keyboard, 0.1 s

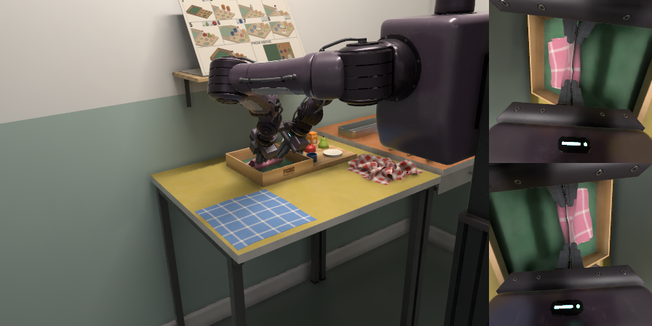R 100 487 1362, -45 79 42, -41 -60 69, 3. L 25 488 1317, -15 79 59, 42 60 -69, 2. Base. Camera 539, -2 35 94, 100 6 0

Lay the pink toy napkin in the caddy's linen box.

R> d2 f4 s4 k1 x1 L> d3 f4 s4 k1 x1
